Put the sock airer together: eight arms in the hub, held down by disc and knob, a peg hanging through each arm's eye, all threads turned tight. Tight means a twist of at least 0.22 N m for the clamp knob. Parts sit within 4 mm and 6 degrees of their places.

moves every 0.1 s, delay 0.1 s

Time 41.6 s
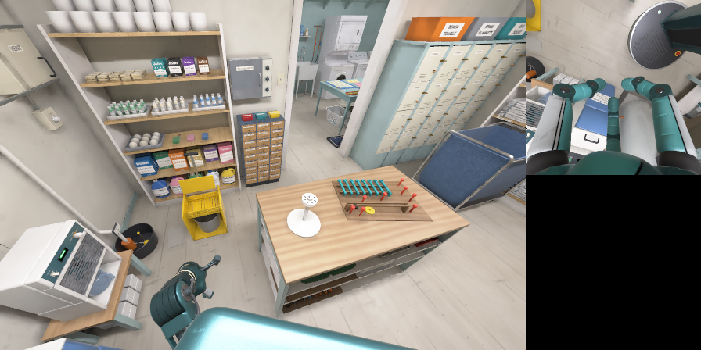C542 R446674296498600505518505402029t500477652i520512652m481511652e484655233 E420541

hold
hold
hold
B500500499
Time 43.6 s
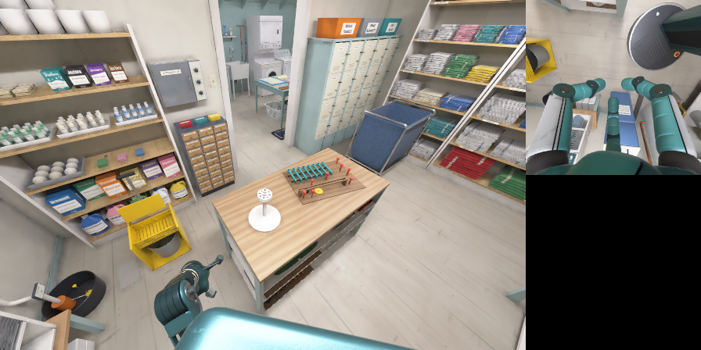C542 R447675296498600505517505402029t500477652i520512652m481511652e485655233 E420541

B500500436
B500500432
R500500501 B500500430
B499500428
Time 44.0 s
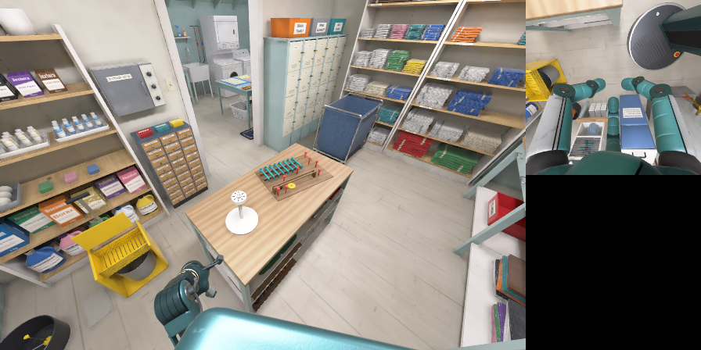C542 R447675296498600505517505402029t500477652i520512652m481511652e484655232 E420541

B499500425
R501500500 B500500422
B500500420
B500500419
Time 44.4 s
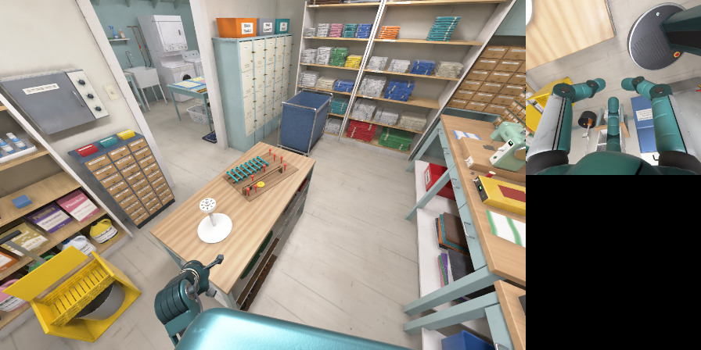C542 R447675296498600505517505402029t500477652i520512652m481511652e484655233 E420541

B500500418
B500500415
B500500414
B500500413
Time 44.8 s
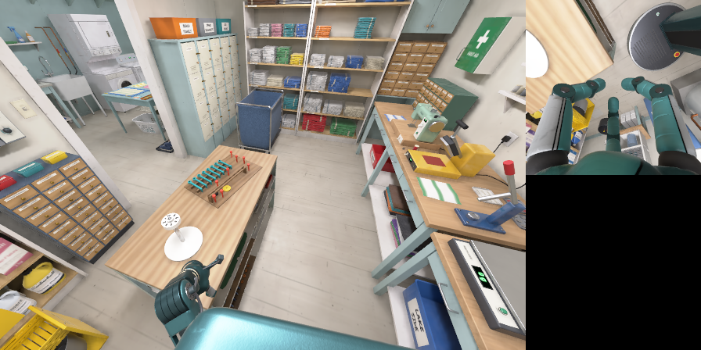C542 R447675296498600505517505402029t500477652i520512652m481511652e485655233 E420541

B500500412
B500500411
B500500410
B500500411
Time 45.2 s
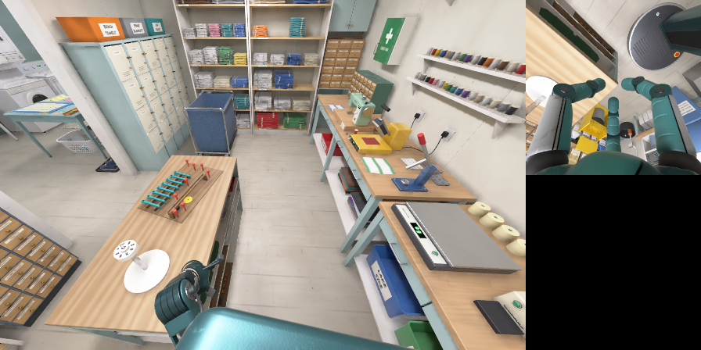C542 R447675296498600505517505402029t500477652i520512652m481511652e485655233 E420541

B500500410
B500500410
B500500410
B500500411
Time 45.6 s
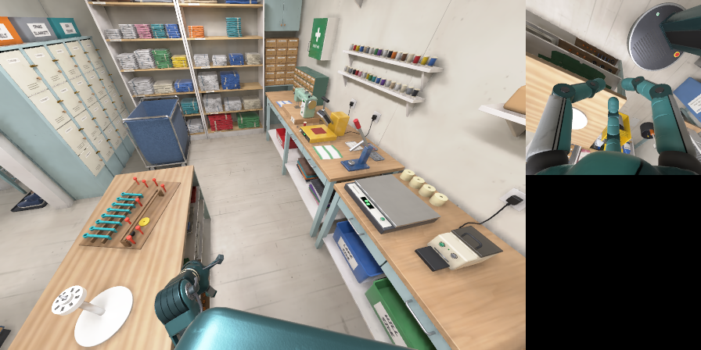C542 R447675296498600505517505402029t500477652i520512652m481511652e485655233 E420541

B499500411
B499500413
B500500414
B500500414
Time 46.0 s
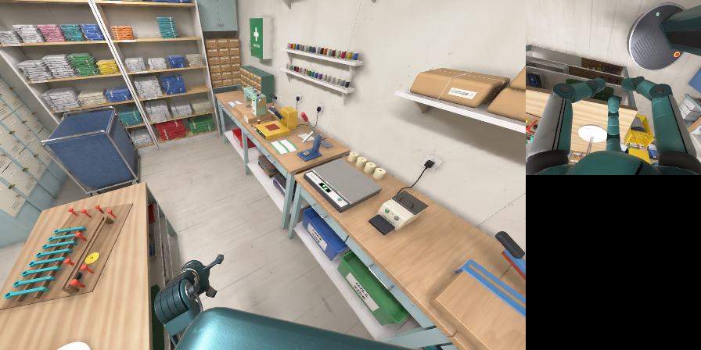C542 R447675296498600505517505402029t500477652i520512652m481511652e484655233 E420541

B500500416
B500500418
B500500421
B500500422
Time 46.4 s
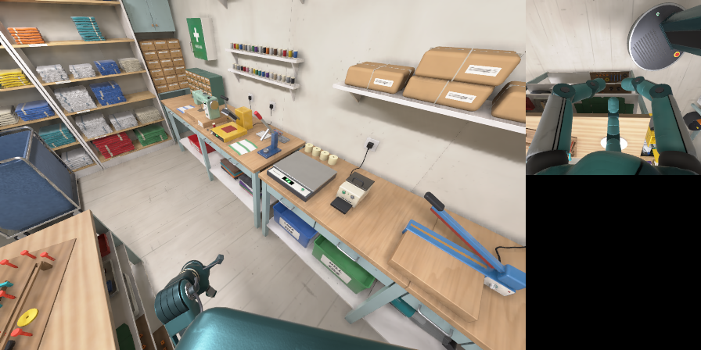C542 R447675296498600505517505402029t500477652i520512652m481511652e485655233 E420541

B500500424
B500500427
B500500430
B500500432
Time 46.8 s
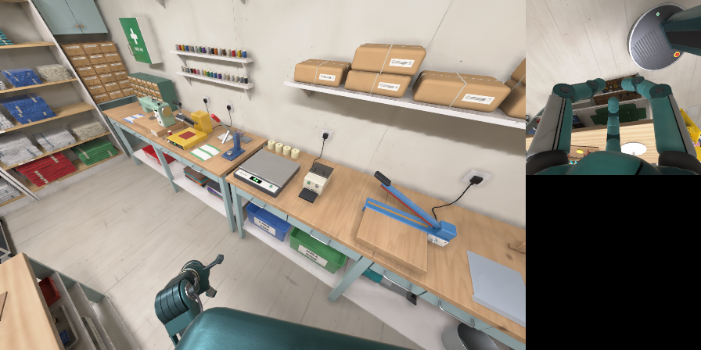C542 R447675296498600505517505402029t500477652i520512652m481511652e485655233 E420541

B500500435
B500500438
B500500441
B500500444
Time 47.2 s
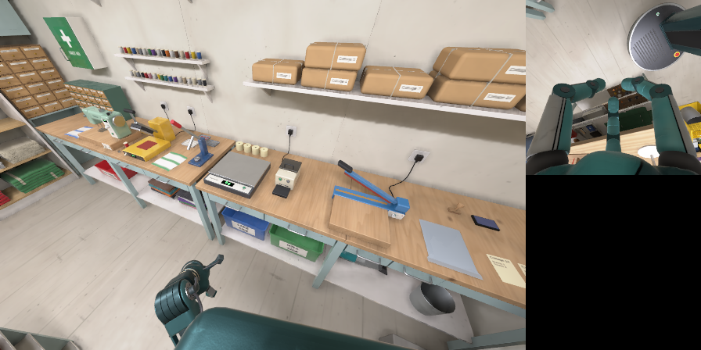C542 R447675296498600505517505402029t500477652i520512652m481511652e484655233 E420541

B500500447
B500500451
R499500499 B500500455
B500500459
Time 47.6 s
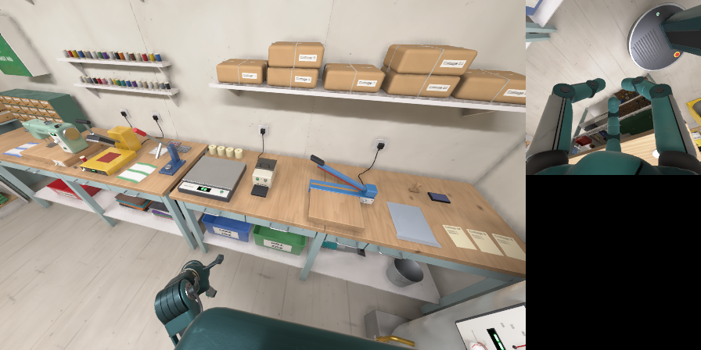C542 R447675296498600505517505402029t500477652i520512652m481511652e484655233 E420541

B500500463
B500500466
B500500470
B500500474
